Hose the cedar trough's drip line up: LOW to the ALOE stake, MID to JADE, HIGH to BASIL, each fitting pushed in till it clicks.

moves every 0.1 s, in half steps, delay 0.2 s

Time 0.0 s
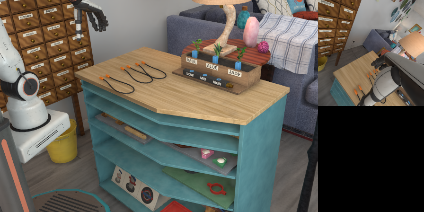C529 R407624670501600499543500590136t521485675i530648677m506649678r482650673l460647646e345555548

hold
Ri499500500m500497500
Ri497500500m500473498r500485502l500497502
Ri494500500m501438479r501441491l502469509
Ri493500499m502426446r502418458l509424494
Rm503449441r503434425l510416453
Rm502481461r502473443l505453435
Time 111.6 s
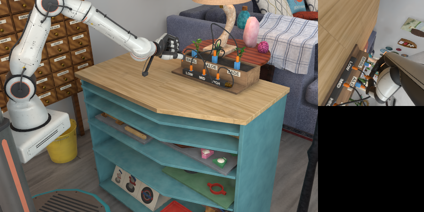C529 R525653645592534520479500598000t523552654i527578658m509564588r485561579l468560572e394564575

R502524445499504503500t503525484i505476484l501500500
R506524445499504503500t502521487i504479487m500500499r500501499l501501499
R509526448t501517490i503483490m500501498r500501498l500501498
R515524450t501513492i503487492
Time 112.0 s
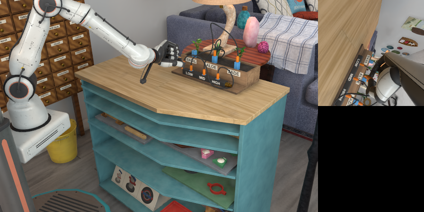C529 R524658633592536518481500598000t523552654i526578658m509564588r485561579l468560572e395564571

R517522455498502501500i501488493m500500501l501500500
R517520464t502513493i499489494r500500501l501499501
R515514474500502500500
R508508483
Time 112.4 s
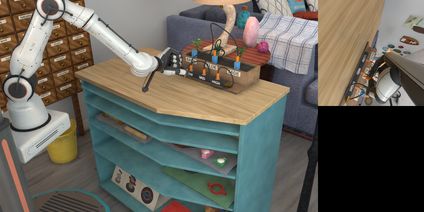C529 R527664622591537517482500598000t521552654i527578657m509565587r485562577l468561570e399566568

R503502492
hold
hold
hold
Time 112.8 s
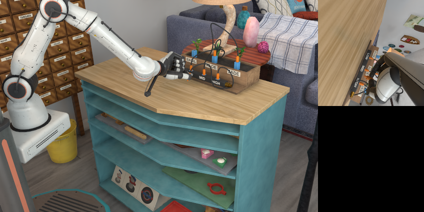C529 R530667618591537516483500598000t521552654i526578658m509565588r486562578l468560571e402568567

R498498490500502500500
R500498476500504500500
R504496461501506502500t504513493i502488493m500499501r500500501l501500501
R510496449500508504500
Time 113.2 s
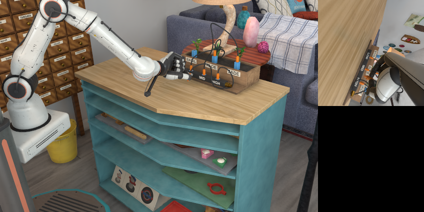C529 R530667616591537515484500599000t521552654i526578658m509565588r486562578l468560571e402568567

R517498440500510504500
R521498438501512506500
R526498440501512506500
R533496441500510504500t504516492i503485492
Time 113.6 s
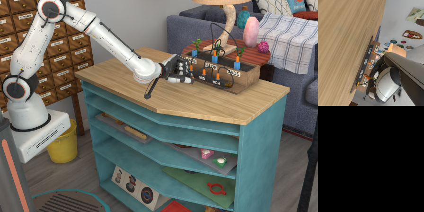C529 R533667604591540510490499599000t522551654i526578657m509564589r486562580l468560572e401568564

R536498444498510505500t504513493i503488493r500500499
R540498447500510504500
R544496452500510504500t503515493i502487493
R549496452500508504500t503518491i501484491
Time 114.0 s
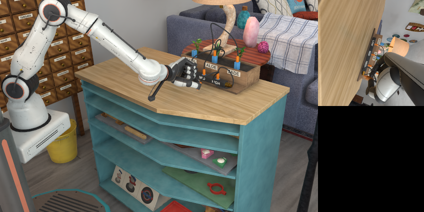C529 R541667591590544503497499600000t523551654i527578657m509564589r486562579l468560572e404569560

R552496459501508502500t503515493i501487493m500501499
R553500461500508500500
R556498468497506499500t504516492i503486492
R558496472499506498500t505519490i504483490
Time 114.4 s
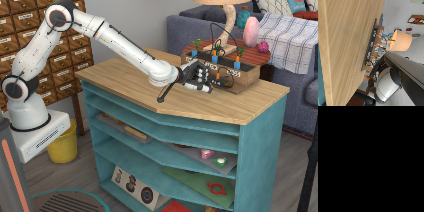C529 R552667580588547497504498600000t522551654i526578658m509564588r486562579l468560572e410574557

R562496477499506498500t505522488i504480488m500499501
R564498480499506498500t506524486i505478486
R565498489500504496500t506527485i505476484
R566498495499504494500t506528484i505475483
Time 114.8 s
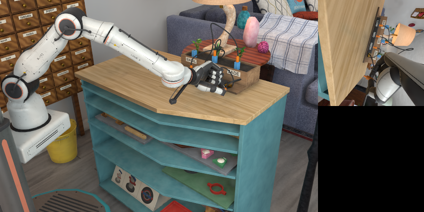C529 R566668574588547493508500600000t522551654i526578658m509564589r486562579l468560572e417581555

R566498501499502494500
R564498506499500492500
R557498510500500489500
R548498514499500487500
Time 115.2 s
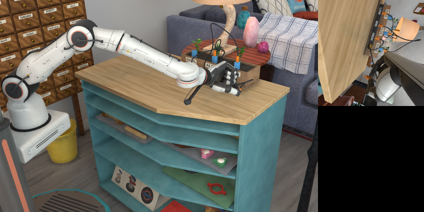C529 R581668572589545491510500600000t523552654i527578658m509564589r486562579l468560572e426592554

R534496513500498489500
R523496512500498491500
hold
R500498504t506526485i504476484
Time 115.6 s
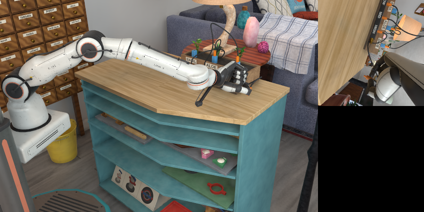C529 R591668574592539491509500600000t523552654i527578658m509564589r486562579l468560572e433603555

Rt506523487i504478486m500501499l501500500
Rt505519489i503482489m500501498r499501498l500501499
Rt505515492i502486492m500501497l500501498
Rt504513493i502488493m500500499l500500499
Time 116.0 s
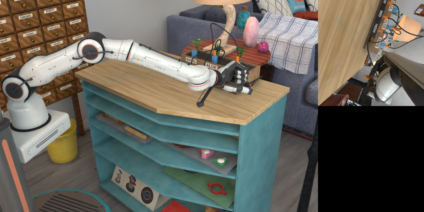C529 R592668575592537492509500600000t523552654i526578658m509564588r486562579l468560572e433605555

Rm500500501r500499500l501499501
hold
hold
hold
R502498490
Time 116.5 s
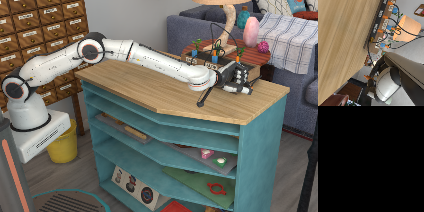C529 R592668575592537492509500600000t524551654i526578657m509565588r485561578l468560571e433605555

R506498480
R509500467500504500500t505515493i503487493m500499501r500500501
R510500458500508500500
R511500451500508500500t504514493i502488493
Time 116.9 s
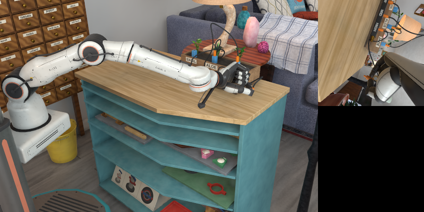C529 R593668572592537491510500600000t524551654i526578657m509565588r485561578l468560571e434606554

R511498447500510500500
R507500447500512500500
R502500446499512498500t504515492i503487492
R500500445499512498500i503487493
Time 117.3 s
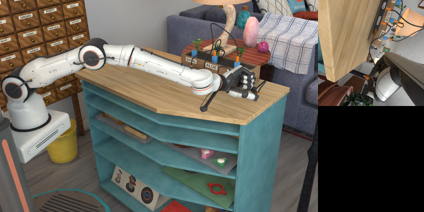C529 R596669561591538485516500599000t524551654i526578657m509564589r485561579l468560572e435610551

R498500446500510500500t503514493i502488493
R497500453500508500500
R496498458500506500500
R495498469500504500500
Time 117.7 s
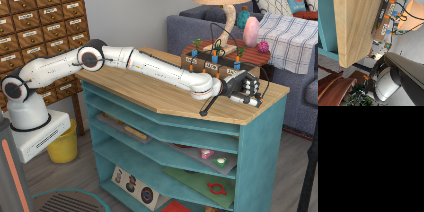C529 R596669549590538478524500597000t525551654i526578657m509564589r485561579l468560572e434610548

R495498480
hold
R497498497
hold
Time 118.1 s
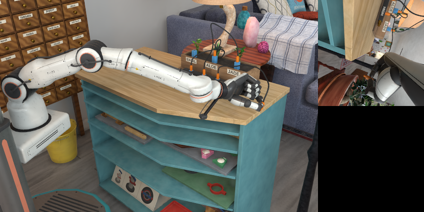C529 R596669543589538476526500597000t525551654i526578657m509564589r485561579l468560572e434610545

hold
hold
hold
hold
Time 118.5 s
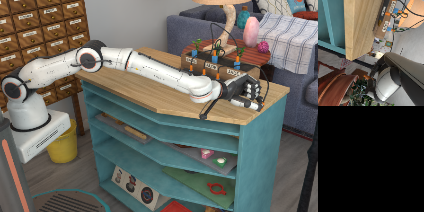C529 R596670542589538476526500596000t525551654i526578657m509564589r485561579l468560572e434610545

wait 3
R491486504
R483472506
R469452509t504515492i503487492
R456440513
R444430521
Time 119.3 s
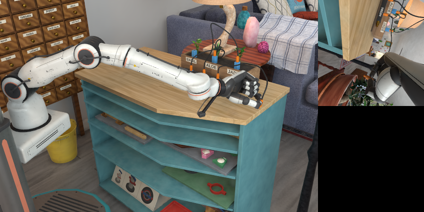C529 R594666543590537476526500596000t525551654i526578657m509564589r485561579l468560572e432606546

R434430525501498502500t503518491i502484491
R428430530500496500500t504520489i503482489
R427434533500494500500t505523487i505480487
R427438537501494502500t505526485i505477485
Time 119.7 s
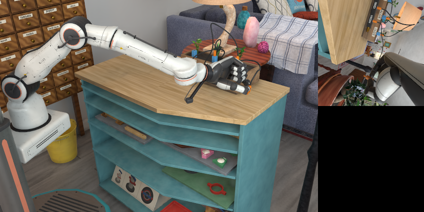C529 R583653547590537476526500597000t525551654i526578657m509564589r485561579l468560572e422588548

R426442540501494502500t505528483i506475483
R424446545500492500500
R425450549498492501500
R427454552501492502500
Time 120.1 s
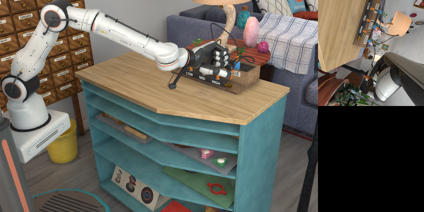C529 R565637556591536481521499598000t525551654i526578657m509564589r485561579l468560572e408573552

R424456556501492502500
R427462561500492500500
R428464565500492500500
R431468570500492500500
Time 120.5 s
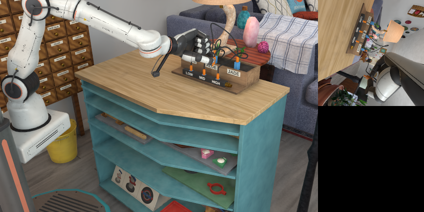C529 R549627568593535486515499599000t525551654i526578657m509564589r485561579l468560572e392562556

R434468573500490500500
R438474576500490500500
R441478579500492500500
R446480585500492500500t505526484i505476484
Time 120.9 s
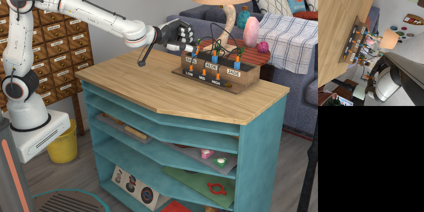C529 R535620584594534492509500600000t525551654i526578657m509564589r485561579l468560572e378557560

R450482588500490500500t505524486i505479486
R455488590502490499500t504521488i504481488r500501499
R462492591502490499500t503519490i503484490m500501499
R469496593500490500500t503515492i503487493
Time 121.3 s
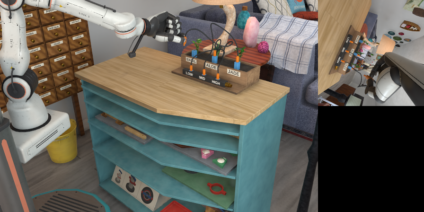C529 R524616603594534497503500600000t525551654i526578657m509564589r486561579l468560572e367554563

R474500595500488500500t503517491i501484491
R481502596501488497500t503520489i500481488m500500501
R490506596501488497500t504523487i503479487m500499501
R499512595501488497500t504526485i505477485
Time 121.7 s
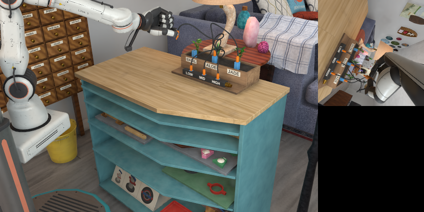C529 R518616624594533504496500600000t525551655i526578657m509565588r486562579l468560572e365554565

R506514596501488497500t505528483i505475483
R514518595501488497500
R521522591501488497500
R530526587501488497500
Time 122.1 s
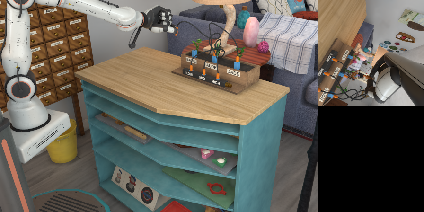C529 R518619646594532511489500599000t526551655i526578657m509564589r486562579l468560572e371555569

R536530585501486497500
R543536577503486497500
R550540572503486497500
R555546563503488497500
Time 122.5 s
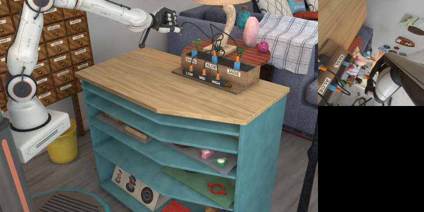C529 R525626666593531518480500598000t526551655i526578657m509564589r486562579l468560572e385560578

R556552556501490497500
R553556544501494497500
R545554532
R534546518
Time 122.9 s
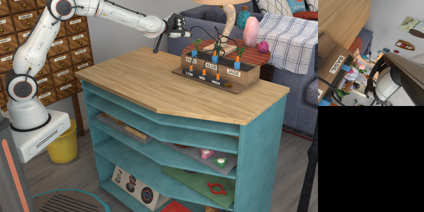C529 R537637681592531525474500597000t526551655i526578657m509564589r486562579l468560572e401571587

R523536507
R512524501
R505514498t503526484i505477485
R501504497t503523487i504480488m500501498r500500499l501501499
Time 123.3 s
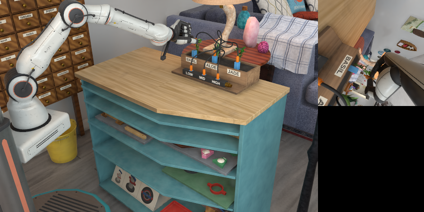C529 R544647685592530526473500596000t526551655i526578657m509564589r486562579l468560572e410581592

Rt502518490i503484491m500501497r499501498l500501498
Rt502514492i502488493
Ri502489494m500500501l501500500
R497498499r500500501l501499501
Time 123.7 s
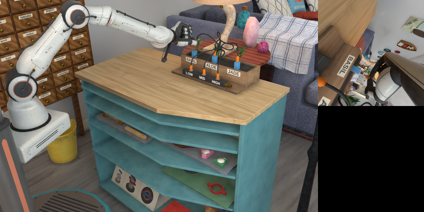C529 R545649685592530526473500596000t526551655i526578657m509565587r486562578l468560571e411582592

R491504500498500495500
R484512498495500489500
R484514498495500489500
R491512500495500489500
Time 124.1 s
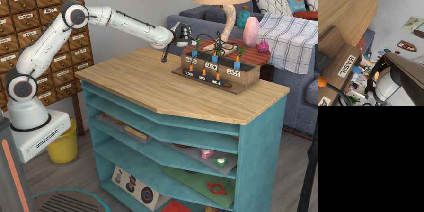C529 R544650685593527526473502596000t526551655i526578657m509565588r485562578l468560571e411582592

R496512500m500499501r500499501l501500501
R496512500
R497508499
R497508499t501514492
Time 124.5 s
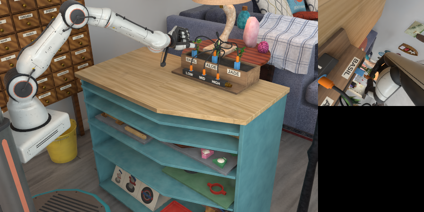C529 R542653685594522525473506596000t526551655i526578657m509564588r485561579l468560572e411582593

R497506499
Rt502516491i503486492
Rt502519489i503483490
Rt502522487i504481488
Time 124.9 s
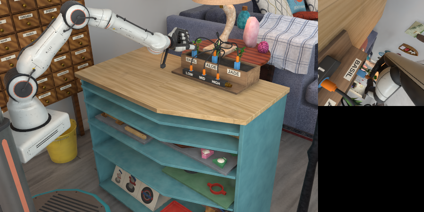C529 R542654685594523525473506596000t526551655i526578657m509564589r485561579l468560572e411583594

Rt502524486i502477485
Rt503526484i501474482
Rt505527483
R499496498
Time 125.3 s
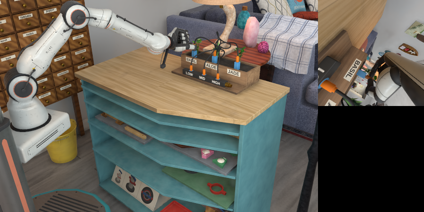C529 R542655685594523525473506596000t525552655i526579657m509564589r485561579l468560572e411583594

hold
Rt504525485i505477485
Rt504527483i506474483
R497498499
R497502499
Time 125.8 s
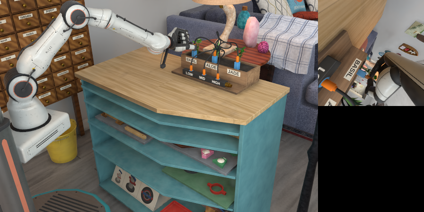C529 R542654685594523525473506596000t525552655i526578657m509564589r485561579l468560572e411583594

R498508501
R500514500t504525484i505477485r500500499
R501518502t503521487i504480488m500501498r500501498l500501499
R503528503498500501500t503519489i504482490m500501499
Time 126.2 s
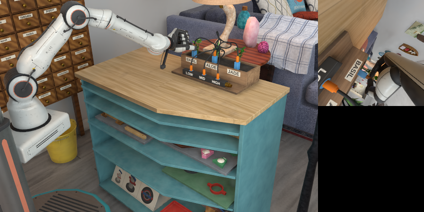C529 R542655685594522525473506596000t525552655i526578657m509564589r485561579l468560572e411583594

R505536502t504522487i504480488r500500499l501500500
R504540500t504524487i505476484m500500501r500500501
R503540501t506527485i506474482l501499501
hold
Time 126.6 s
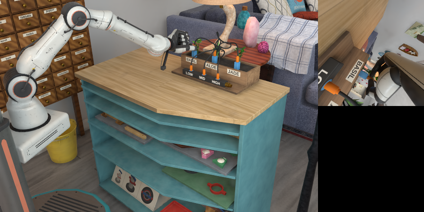C529 R542657686594522525473506596000t522551654i526578657m509565588r486562578l468560571e412584594

hold
R502512499
R500492500
R500490500
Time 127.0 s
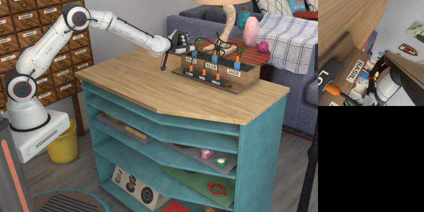C529 R542657686594522525473505596000t520552654i526578657m509565588r486562579l468559572e413585595

hold
R500492500
hold
Rt504521489i504480487
Rt501507497i501493496
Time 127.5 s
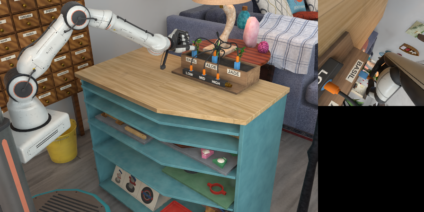C529 R542657685594523525473506596000t522551654i526578657m509565588r486562579l468559572e412584594

Rt500499500i499500500
Rt500499500i500501500
Rt500498500i500502500
Rt499498500i500502500
Rt500495500i499507500m500499503r500499502l500499502
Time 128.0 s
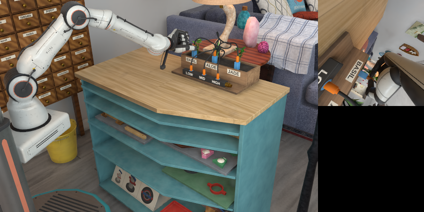C529 R542656685594523525473506596001t523550654i526579657m509565588r486562579l468559572e412583594

Rt500490502i498512500m500498509r500500505
Rt502492501i499509500m500497510r500498506l501497507
Rt502498500i500503500m500499510r500497509l501499504
Rt501502500m500500507r500497507l502498507
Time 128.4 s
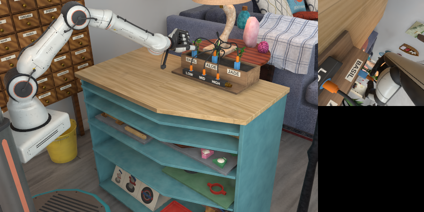C529 R542656686594523525473506596010t523544654i525587657m509563593r486561582l468559573e412584594

Rt500503500i500499500m499500505r500500503l501499506
Rr500500503l501499505
Rm500500502
hold
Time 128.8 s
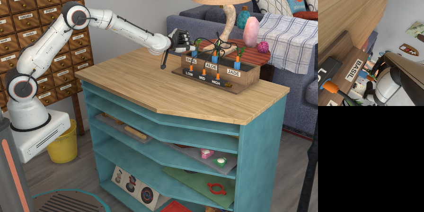C529 R542656686594523525473506596014t524541655i525591657m509562603r486558590l470556581e412584594

Rr500499502
hold
R495496498
R482494495
R465492490
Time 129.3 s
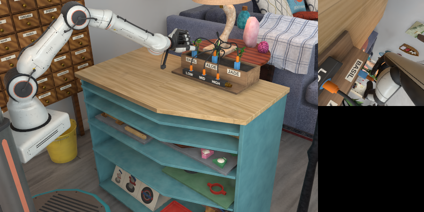C529 R542656686594523525473506596012t524543655i525591657m509562605r486557594l470555584e412584594

R445486485
R433482482
R430476481
R430474481
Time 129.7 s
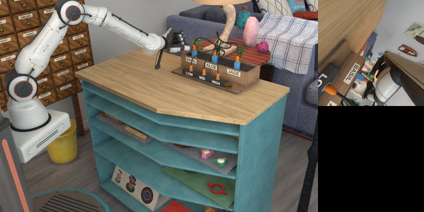C529 R533654683594523525473506596012t524543655i525591657m509562605r486557594l470555584e407578592

R437470482
R443466484
R448462486
R453460488
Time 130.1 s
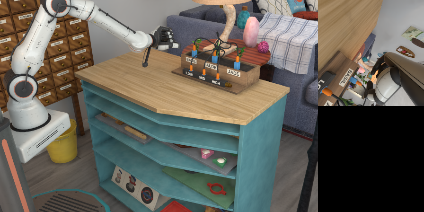C529 R519648679594522525473506596012t524543655i525591657m509562605r486557594l470555584e396569588

R462460488
R469460490
R477468493
R485476496
